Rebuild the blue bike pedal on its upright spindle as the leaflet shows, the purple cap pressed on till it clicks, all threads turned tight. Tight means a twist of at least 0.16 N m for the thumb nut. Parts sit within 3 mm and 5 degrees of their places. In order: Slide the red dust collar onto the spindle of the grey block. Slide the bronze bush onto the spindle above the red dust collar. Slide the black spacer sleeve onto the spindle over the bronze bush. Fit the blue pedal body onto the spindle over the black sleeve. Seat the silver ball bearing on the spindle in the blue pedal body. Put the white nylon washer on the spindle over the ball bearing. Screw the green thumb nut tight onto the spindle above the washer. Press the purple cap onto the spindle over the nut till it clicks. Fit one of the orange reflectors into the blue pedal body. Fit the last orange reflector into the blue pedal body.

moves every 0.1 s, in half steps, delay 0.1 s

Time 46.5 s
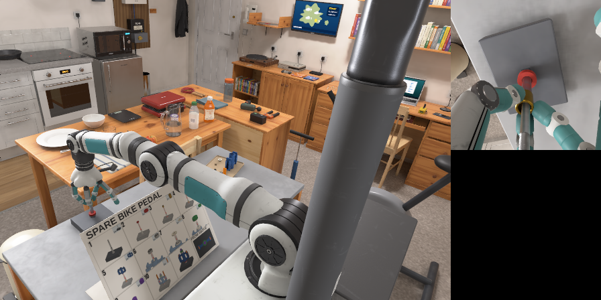C528 R384690484498600502468501405014t500485648i593469643m508511647r490512647l403469642e466607423

R504528498t500505497i502499499m498497498l499499499
R504532498i504499498l498499498
R504528498i504499498
R504516500i504499498
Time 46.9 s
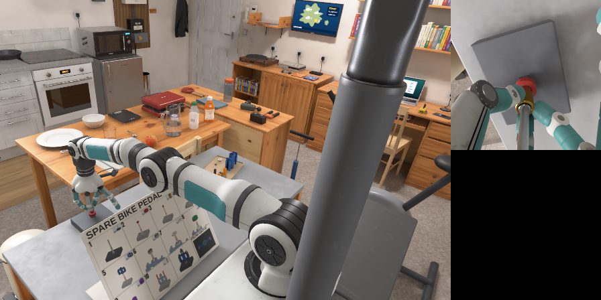C528 R384696483498600502468501405014t500485647i595469642m508512647r490512647l403468641e466612423

hold
hold
hold
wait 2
R506496499
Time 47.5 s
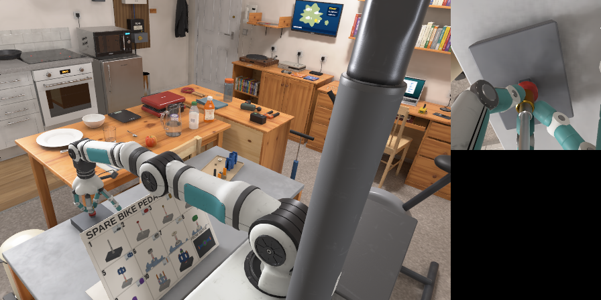C528 R384698484498600502468501405014t500485647i599468640m508512647r491512647l401468640e466615423

hold
hold
R504496498
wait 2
Rt500503499m499498499r502498499
Rt500501500m499500500r500499500
Rt500499500m500501500r500501500
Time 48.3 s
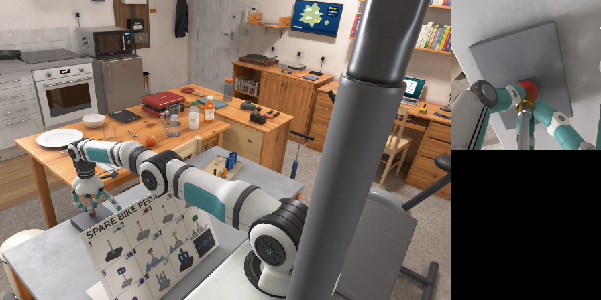C528 R384698483498600502468501405014t500485647i599468640m508512647r490512647l401468640e466614423

Rm501501500r499501500
Rt500499499
Rt500499500m501501500r499501500
Rt500495500i501500499m503504500r497504500l499500499
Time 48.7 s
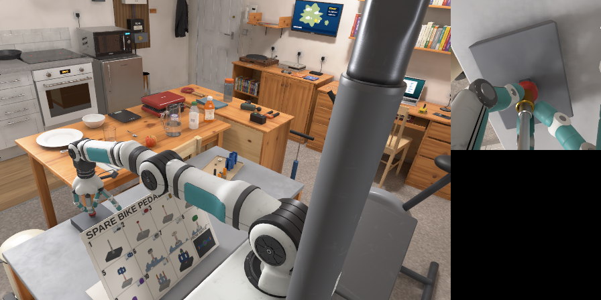C528 R384698483498600502468501405017t500484648i599468640m509513647r490514648l401468640e466614423

Ri507498495r498504499l493498495
Rt500497499i510497492r499502499l490497493
Ri510497492m501501499
Ri507497494l493498494
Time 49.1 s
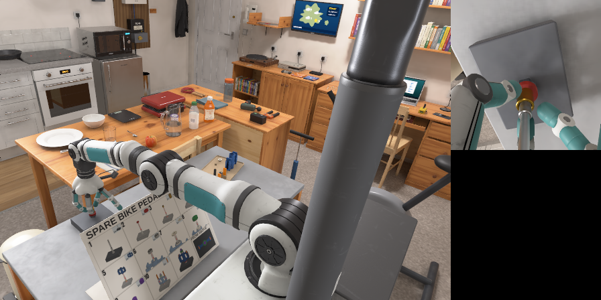C528 R384698483498600502468501405026t500479647i605466636m512517647r488517647l396466636e466614423

Ri505498496l495498496
hold
Rl498499498
hold
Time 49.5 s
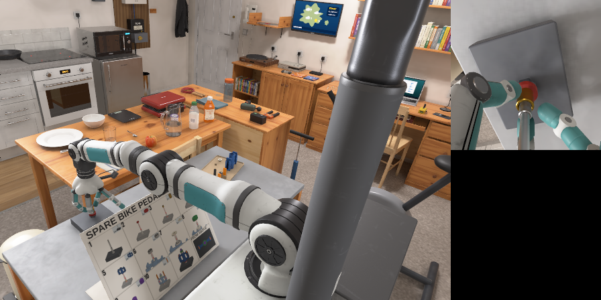C528 R384698483498600502468501405026t500479646i613463629m512517646r488517647l388463630e466614423

hold
R504492498
R504478498e500492500
R506462499l497499498e500474500
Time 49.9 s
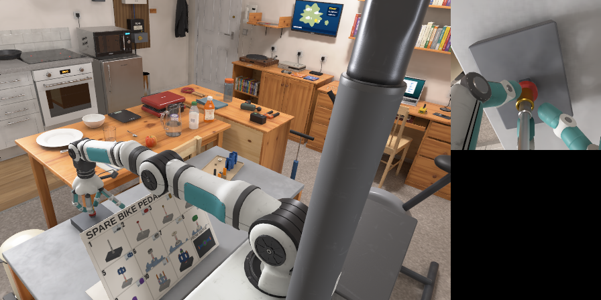C528 R384698483498600502468501405026t500479646i613463629m512517646r488517647l391464632e466614423

R506454499e500464500
R506458499l497499497e500468498
R506466499e498474500
R506482497
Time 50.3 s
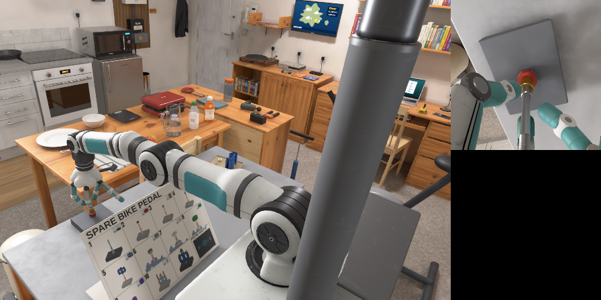C528 R384690484498600502468501405026t500479646i613463629m512517646r488517647l389464631e466606423

hold
hold
hold
R504490498t500501500r501499500
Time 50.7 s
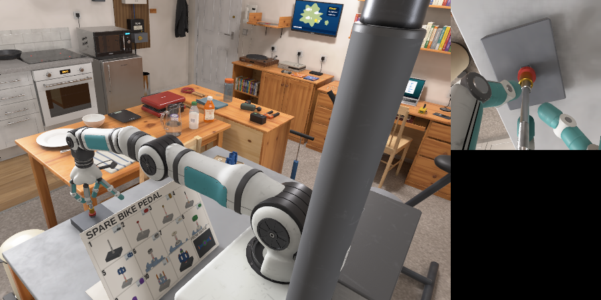C528 R384687483498600502468501405026t500479646i613463629m512517646r488517647l387463629e466602423

R504478498t500502499m499499499r501498499
R506460499t500506498i498501502m497496498r503496498l503501503
R506444499t500501500i500500499m501500500r501500500l499500500
R504436498t500502499i499500500m499499499r501498499l501501501
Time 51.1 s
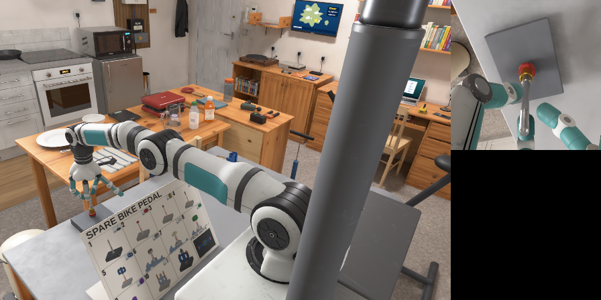C528 R384683483498600502468501405022t500482646i612463630m511516645r489515646l388463630e466598423

R508440501t500497501i502500498m501501501r499501501l499500499
R523450511500504500500t500498501r499501501
R542464523500508500500l497499497
R566482540498512500500m500500501
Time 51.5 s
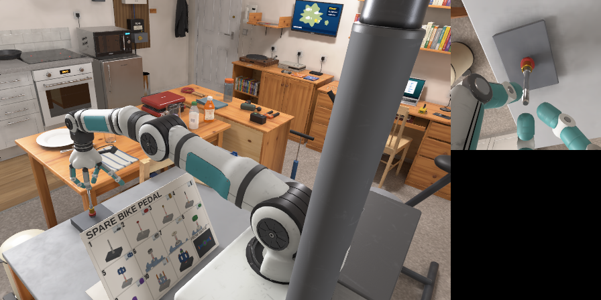C528 R387670485498600502466501406022t500481646i613464629m512516646r489515646l389464631e467588423

R584500554498514500500
R594514559500516500500
R594520557500518498500
R592524557498520498500
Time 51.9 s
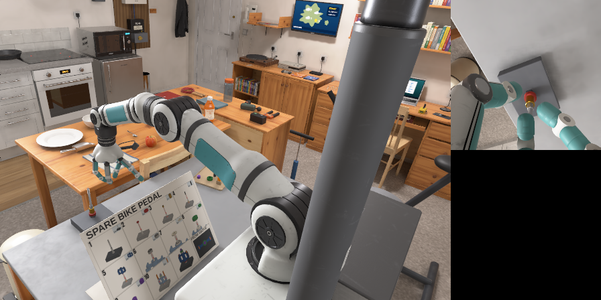C528 R401671495498600502457500410023t500480646i613464629m512516647r489515646l389464631e475577428

R590526557498520500500
R590528557500520500500
R590530557500520500500
R590532557500520500500
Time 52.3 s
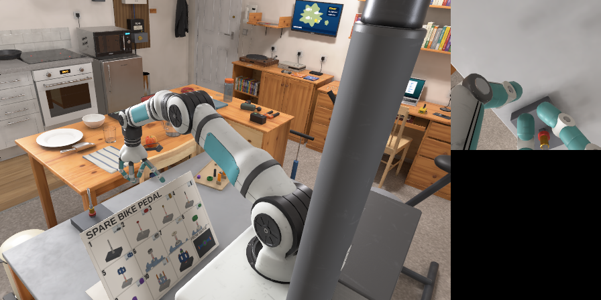C528 R423677509499600501443500418023t500480646i613464629m512516647r489515646l389464631e483575434

R588534556500520498500
R588532556500520498500
R588534554500520500500
R588534554500520500500
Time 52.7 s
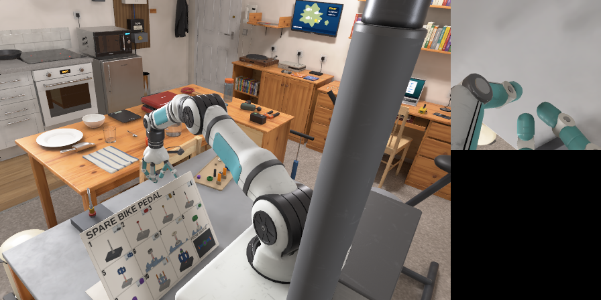C528 R442685521499600500431500427023t500480646i613464629m511516647r489515646l389464631e491578442

R586534554500518498500
R584536554500516498500
R579534549500516500500
R560524537500512500500
